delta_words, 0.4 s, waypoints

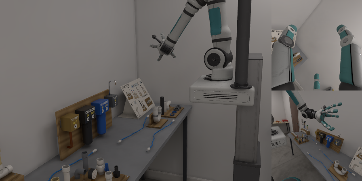R 187 121 1825, 5 7 100, 99 15 -6, 158, tips 0 -90 147, 85 -28 147, 53 73 147, -53 73 147, -85 -28 147. Base. Camera 711, -1 22 98, 100 4 0

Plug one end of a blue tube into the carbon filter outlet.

R right 4 up 1 away 1 tipaway 0 B509508502
